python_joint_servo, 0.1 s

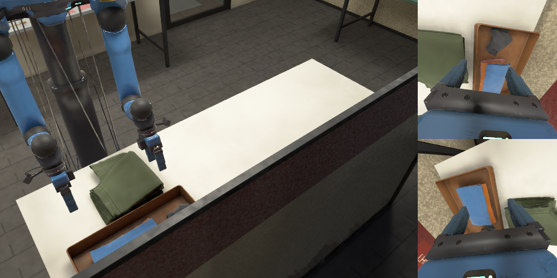R joints -4 18 112 -1 -109 -89, 569 -180 246, 34 2 -94, -94 -5 -34, 88. L joints -9 16 113 -4 -110 -79, 556 153 246, 34 1 -94, 94 6 34, 88. Torso joints 756. Base. Camera 1447 -139 1246, -62 37 -69, 51 86 0
right.servo_j([-0.077, 0.306, 1.946, -0.009, -1.908, -1.554])
right.gripper.move(0.088)
left.servo_j([-0.162, 0.285, 1.980, -0.071, -1.928, -1.387])
left.gripper.move(0.088)
torso.move(0.756)
base.move(0.000, 0.000, 0.000)

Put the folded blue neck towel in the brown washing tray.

right.servo_j([-0.072, 0.231, 2.098, -0.014, -1.955, -1.545])
left.servo_j([-0.089, 0.209, 2.133, -0.052, -1.966, -1.472])
left.gripper.move(0.091)
